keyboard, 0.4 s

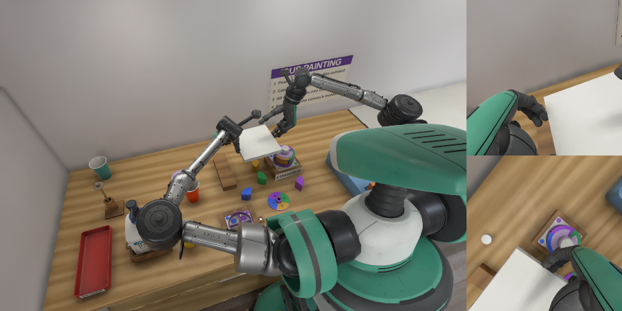R 118 617 735, -76 59 -26, 55 81 21, 85, tips 15 -3 125, 24 96 125, 6 98 125, -10 40 66, -22 39 60. L -14 657 683, 24 96 12, 47 -1 -88, 47, tips 12 -18 124, 22 -81 125, 6 -79 126, -10 -41 63, -21 -39 57. Base. Camera 848, -2 72 69, 100 3 0

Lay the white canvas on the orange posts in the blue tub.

R> d67 w3 e1 x15 index 0 -1 0 middle 1 -1 0 L> d66 w4 e1 z2
